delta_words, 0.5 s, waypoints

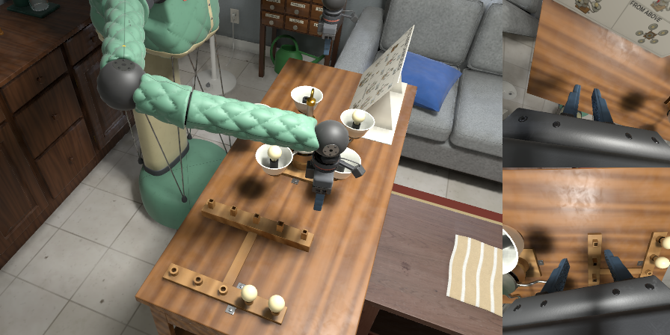R 194 908 779, -1 100 0, -18 0 -98, 66. L 305 909 1530, 0 100 0, -20 0 -98, 23. Camera 1101, 1 72 70, 100 -1 0

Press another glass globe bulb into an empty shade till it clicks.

R left 84 down 55 near 176 cw 1 L near 1
